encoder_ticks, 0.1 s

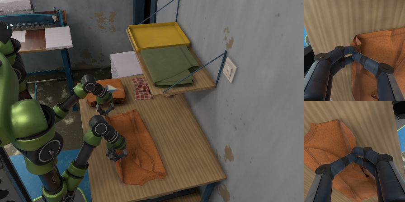R joints -22 -6 143 144 109 38, 379 -170 955, 0 -1 -100, -79 61 -1, 0, tips 0 -4 141, 12 7 145, -12 5 144. L joints -6 0 130 10 -91 168, 468 158 917, -1 -1 -100, 93 -37 -1, 0, tips 0 4 140, 12 -8 144, -12 -6 143. Torso joints 588. Base. Camera 78 -849 2057, 41 59 -70, 85 -52 6
1803,1979,3677,3686,3291,2481,0,0,-4,141,12,7,145,-12,5,144,1978,2044,3523,2166,1017,3961,0,0,4,140,12,-8,144,-12,-6,143,588,0,0,2048

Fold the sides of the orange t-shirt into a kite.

1834,2035,3654,3695,3306,2442,0,0,12,132,12,-8,138,-12,-8,138,1975,2075,3502,2165,989,3962,0,0,-10,133,12,5,138,-12,5,138,588,0,0,2048
